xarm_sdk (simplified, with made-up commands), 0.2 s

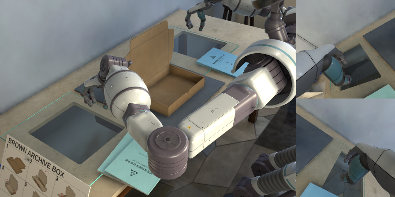R 743 -428 202, 0 0 -100, 100 2 0, 48, tips 21 24 153, 30 92 155, 6 92 155. L 667 468 218, 1 0 -100, -99 -12 -1, 48, tips 21 -24 153, 30 -92 154, 6 -93 154. Base. Camera -258 1266 1102, 51 -63 -59, -79 -61 -4
right.set_servo_cartesian([743.0, -427.7, 201.7, -179.8, 0.1, 91.4])
right.set_gripper_position(344)
right.move_thumb(21.4, 23.7, 153.0)
right.move_index(29.9, 92.3, 154.5)
right.move_middle(5.8, 92.2, 154.8)
left.set_servo_cartesian([667.3, 467.8, 218.3, -179.4, -0.1, -83.3])
left.set_gripper_position(340)
left.move_thumb(21.2, -24.4, 152.9)
left.move_index(29.7, -92.0, 154.3)
left.move_middle(6.1, -92.6, 154.3)
base.move(0.0, 0.0, 0.0)

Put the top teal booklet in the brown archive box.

right.set_servo_cartesian([742.6, -427.8, 202.3, -179.9, 0.1, 91.4])
right.set_gripper_position(342)
right.move_thumb(21.6, 23.7, 153.0)
right.move_index(29.9, 91.7, 154.1)
right.move_middle(5.8, 92.7, 154.4)
left.set_servo_cartesian([667.0, 467.6, 219.0, -179.4, -0.1, -83.3])
left.set_gripper_position(342)
left.move_thumb(21.3, -24.0, 152.9)
left.move_index(29.6, -91.9, 154.4)
left.move_middle(6.0, -93.1, 153.8)
base.move(-15.7, -3.1, -0.1)
